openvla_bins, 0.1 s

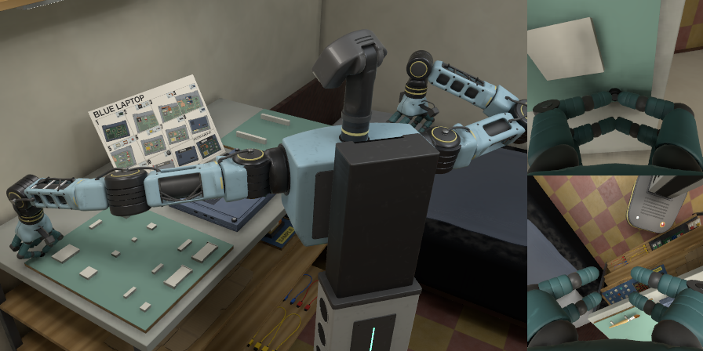R 426 -114 1503, 1 84 53, -88 25 -39, 34, tips 19 -25 110, 19 25 109, -19 25 109, -19 -25 110. L -609 207 1379, -15 76 64, -66 40 -63, 6, tips 19 10 109, 19 -11 109, -19 -5 108, -19 6 108. Base. Camera 1740, 0 -85 -53

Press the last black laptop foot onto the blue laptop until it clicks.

128 128 128 128 128 128 78 128 128 128 128 128 128 128 128 128 128 128 128 128 124 126 128 128 128 0 128 128 128 128 128 128 128 128 128 128 128 128 128 128 128
